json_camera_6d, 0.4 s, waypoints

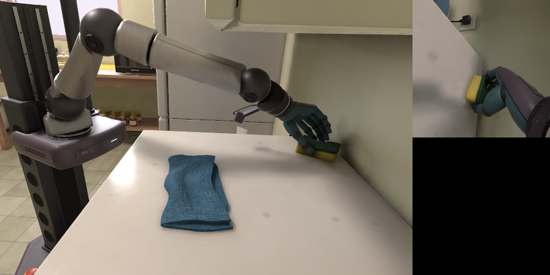R 280 20 644, 55 83 -4, 59 -35 73, 50, tips 14 14 124, 21 79 125, 4 78 125, -12 74 122, -28 76 110. Camera 1135, 3 -92 -39
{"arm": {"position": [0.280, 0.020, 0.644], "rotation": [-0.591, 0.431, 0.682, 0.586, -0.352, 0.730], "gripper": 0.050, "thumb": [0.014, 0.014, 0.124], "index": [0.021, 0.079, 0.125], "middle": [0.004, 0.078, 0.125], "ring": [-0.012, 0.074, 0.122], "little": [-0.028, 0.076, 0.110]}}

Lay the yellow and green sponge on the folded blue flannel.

{"arm": {"position": [0.279, 0.021, 0.645], "rotation": [-0.591, 0.430, 0.682, 0.587, -0.351, 0.730], "gripper": 0.030, "thumb": [0.015, 0.019, 0.124], "index": [0.021, 0.073, 0.125], "middle": [0.004, 0.074, 0.125], "ring": [-0.012, 0.069, 0.122], "little": [-0.028, 0.071, 0.110]}}
